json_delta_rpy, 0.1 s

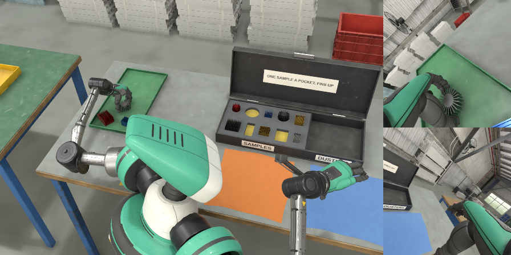R 498 -250 316, 43 0 -90, 90 0 43, 96, tips 15 -12 123, 21 106 124, 4 106 125, -13 107 122, -28 104 102. L 207 714 25, 0 0 -100, -82 -57 1, 62, tips 15 -7 125, 24 -86 126, 6 -82 125, -10 -40 66, -21 -39 60. Base. Camera -150 -657 1253, 32 62 -71, 86 -50 -6

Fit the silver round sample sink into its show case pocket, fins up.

{"left": {"grip": 0.58, "thumb": {"thumb_x": 0.0, "thumb_y": -1.7, "thumb_z": 0.0}, "index": {"index_x": 0.0, "index_y": 1.8, "index_z": 0.0}, "middle": {"middle_x": 0.0, "middle_y": 1.7, "middle_z": 0.0}}}
